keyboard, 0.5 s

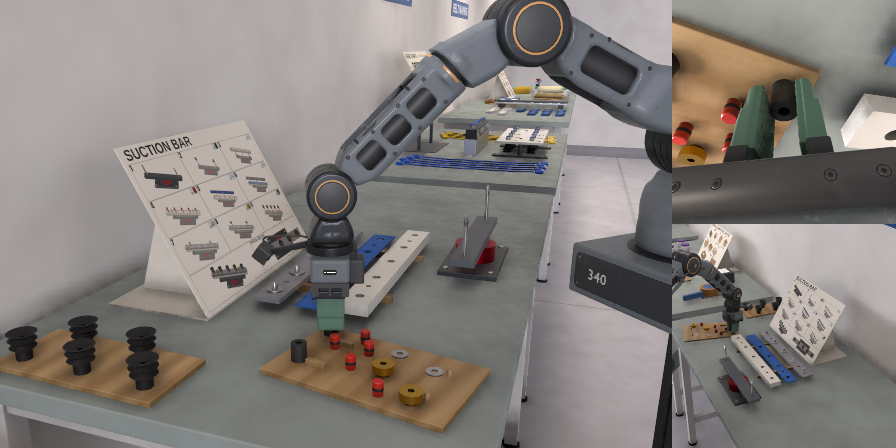R -8 381 869, 0 100 0, 1 0 100, 21. Base. Camera 416, 0 27 96, 100 0 0

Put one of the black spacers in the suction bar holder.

> d7 r34 w11 x21
